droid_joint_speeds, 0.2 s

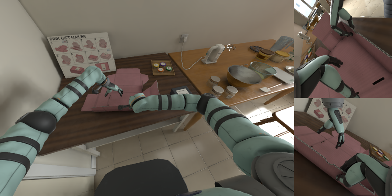R joints 65 31 -70 103 52 -90 126, 501 10 53, 0 28 -96, 99 -13 -4, 0, tips 13 29 103, 17 38 103, 4 40 104. L joints 67 29 -44 61 98 -88 -29, 607 111 59, 9 25 -97, -8 97 24, 81, tips 13 11 103, 18 -89 104, 3 -90 105. Torso joints 215. Base. Head -11 43. Camera 157 -15 580, 59 -14 -79, -19 -98 3

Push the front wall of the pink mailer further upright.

[-0.02, 0.11, -0.08, 0.26, 0.01, -0.13, 0.20, 1.00, 0.000, 0.000, 0.000, 0.000, 0.000, 0.000, 0.000, 0.000, 0.000, -0.11, 0.05, -0.08, 0.37, -0.14, 0.06, 0.39, 0.00, 0.000, 0.000, 0.000, 0.000, 0.000, 0.000, 0.000, 0.000, 0.000, -0.004, 0.000, 0.000, 0.00, 0.00, 0.00]
